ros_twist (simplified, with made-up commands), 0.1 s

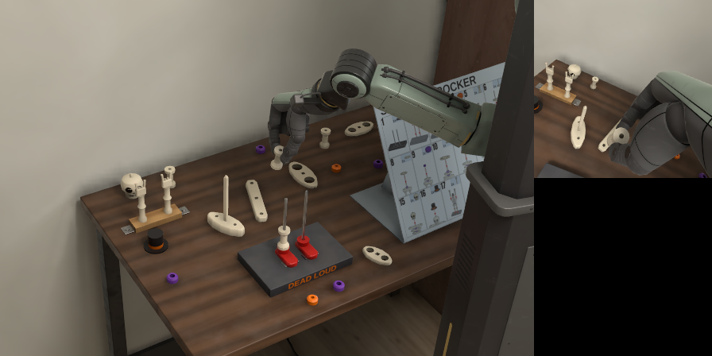R 306 312 224, -5 22 -98, 98 20 -1, 7, tips 19 37 148, 21 71 149, 8 54 76, -14 52 67. Base. Camera -1049 776 1216, 76 -25 -60, -28 -96 3

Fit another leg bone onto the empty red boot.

twist: {linear: {x: -0.167, y: -0.088, z: 0.037}, angular: {x: -0.02, y: -0.06, z: -0.24}}
gripper: {position: 0.000}
thumb: {thumb_x: 0.000, thumb_y: 0.000, thumb_z: 0.000}
index: {index_x: 0.000, index_y: 0.000, index_z: 0.000}
middle: {middle_x: 0.000, middle_y: 0.000, middle_z: 0.000}
ring: {ring_x: 0.000, ring_y: 0.000, ring_z: 0.000}
cmd_vel: {linear: {x: 0.000, y: 0.000}, angular: {z: 0.00}}
